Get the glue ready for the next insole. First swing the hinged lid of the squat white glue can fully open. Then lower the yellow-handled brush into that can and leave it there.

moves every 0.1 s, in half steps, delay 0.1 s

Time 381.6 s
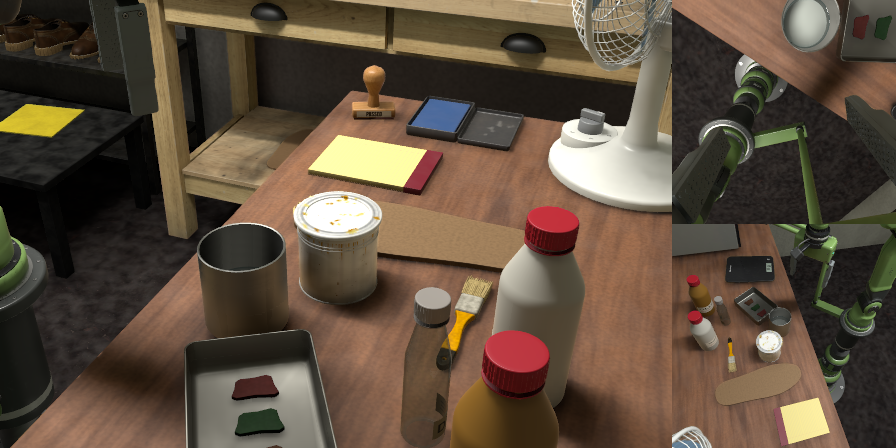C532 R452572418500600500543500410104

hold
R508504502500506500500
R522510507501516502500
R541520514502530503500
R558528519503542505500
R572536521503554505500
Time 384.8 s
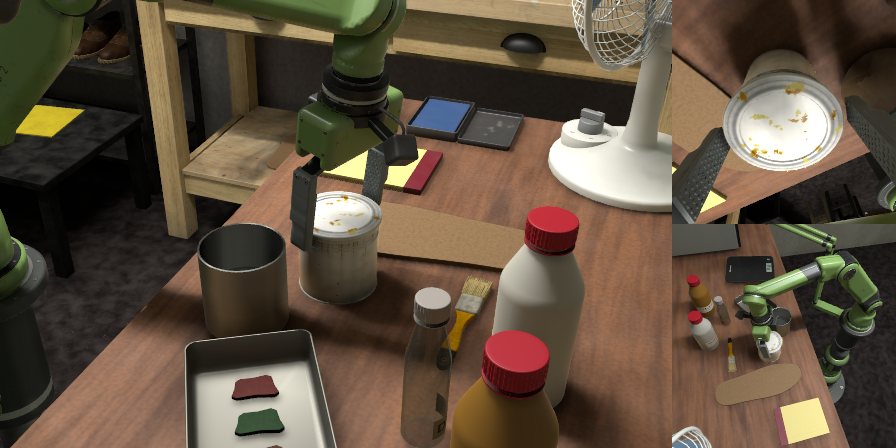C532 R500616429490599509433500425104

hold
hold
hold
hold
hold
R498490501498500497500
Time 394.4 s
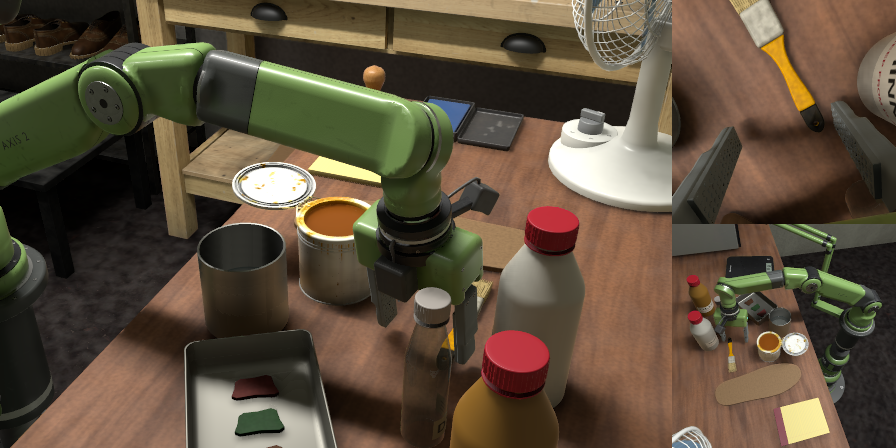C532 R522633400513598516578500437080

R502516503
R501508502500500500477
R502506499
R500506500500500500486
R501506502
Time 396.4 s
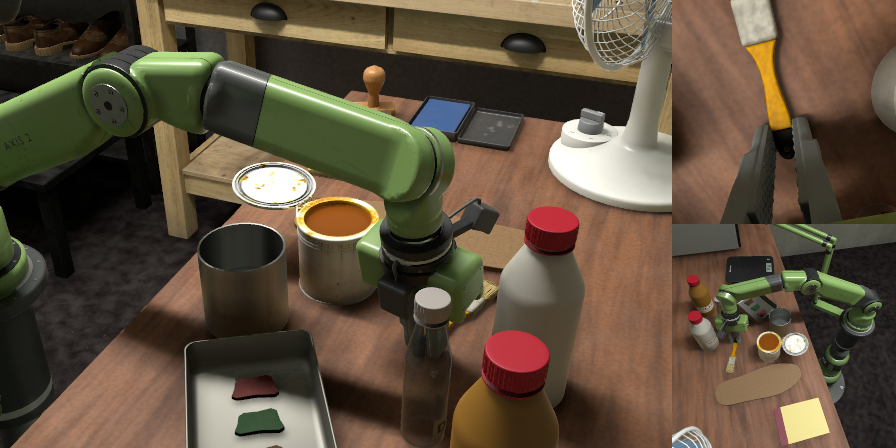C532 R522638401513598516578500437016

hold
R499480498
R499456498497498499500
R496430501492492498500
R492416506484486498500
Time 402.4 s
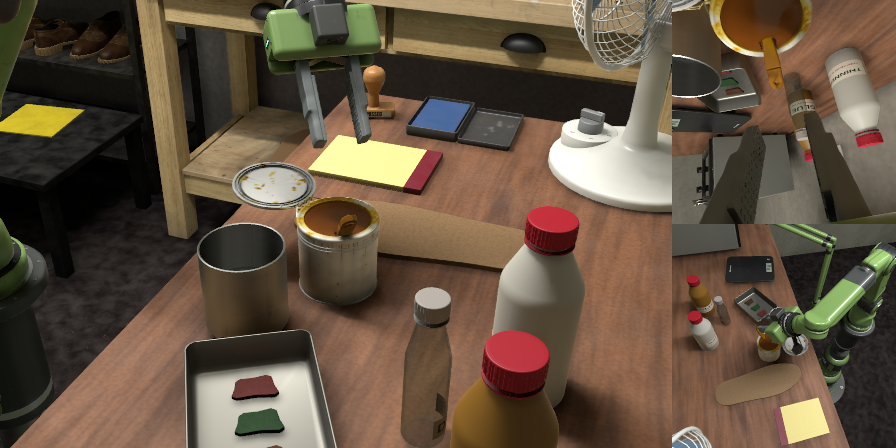C532 R502590423518570431596502527034

R499476506
hold
R500500500
hold
hold
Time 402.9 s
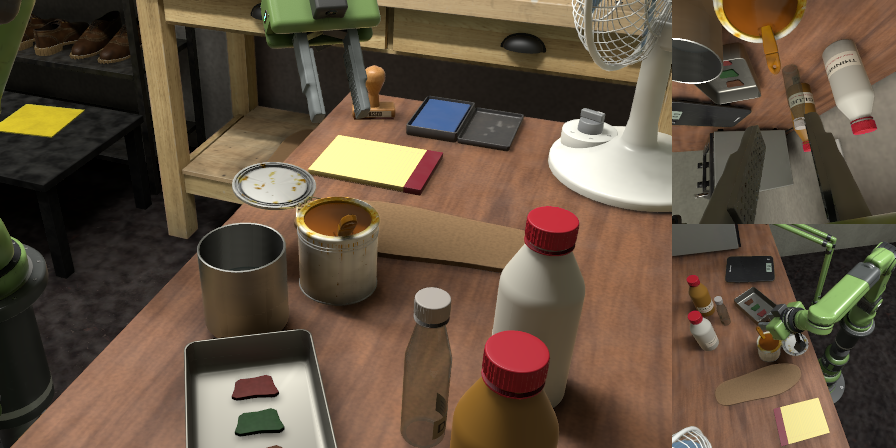C532 R501586424518570431596502527034

hold
hold
hold
hold
hold
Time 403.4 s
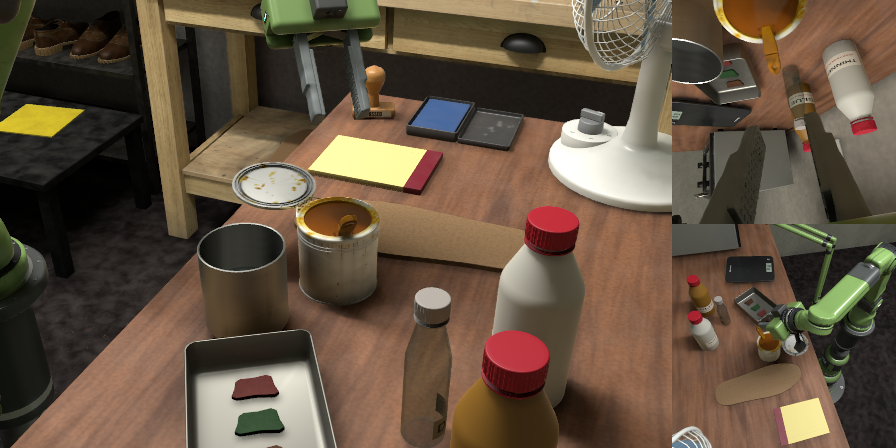C532 R501586424518570430596503527034

hold
hold
hold
hold
hold
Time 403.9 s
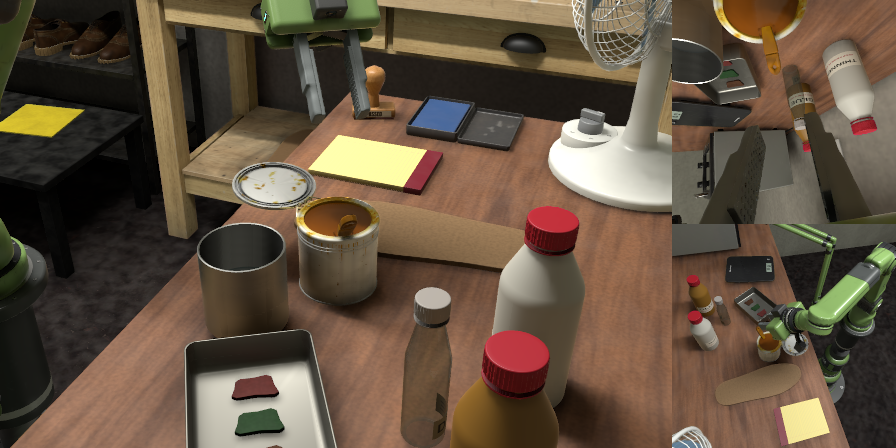C532 R501586424518570430596503527034

hold
hold
hold
hold
hold
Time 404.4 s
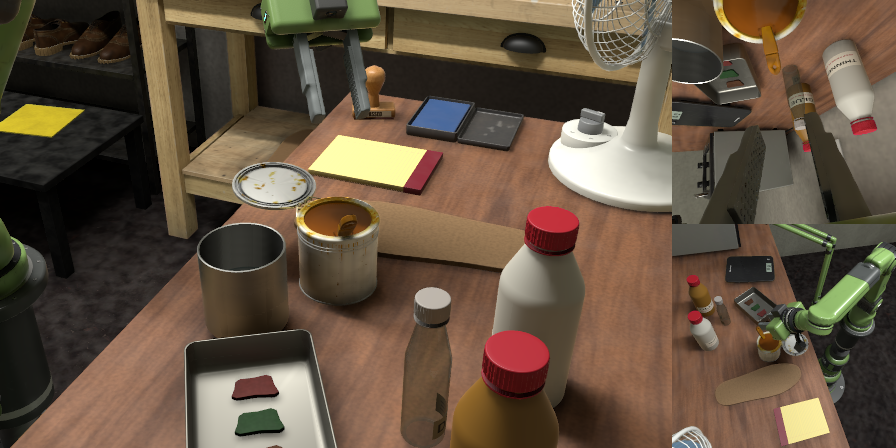C532 R501586424518570430596503527034

done
